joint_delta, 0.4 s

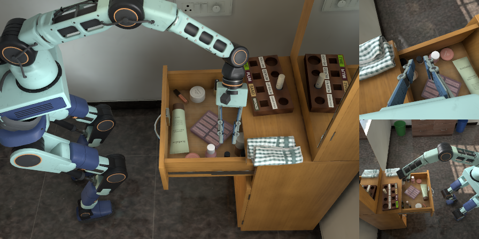R joints 20 65 2 65 141 -60 116, 568 -330 751, -22 -47 -86, -92 39 2, 29. Torso joints 291. Base. Camera 281 -912 1817, 12 55 -83, 95 -30 -6

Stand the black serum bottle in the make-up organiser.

R508531496486493520504500 B500500500
